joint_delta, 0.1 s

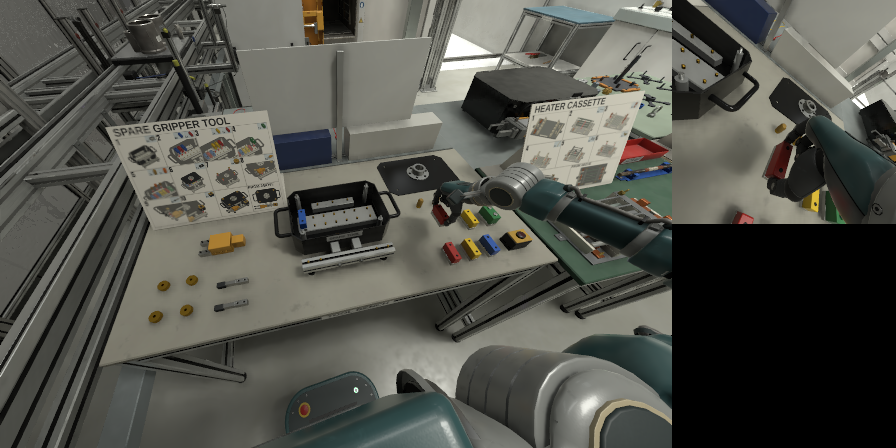R joints 105 100 -118 113 66 -44 27, 440 -441 930, 1 1 -100, 100 -7 1, 33, tips 15 13 124, 15 78 125, 6 43 65, -9 41 58, -21 41 52. Torso joints 709. Base. Head -17 52. Camera 123 -28 1423, 59 -18 -79, -29 -96 0

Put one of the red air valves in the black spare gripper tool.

R515487561535520417523485t501520497i502480496m500500499r499501499l500501499 B500500500
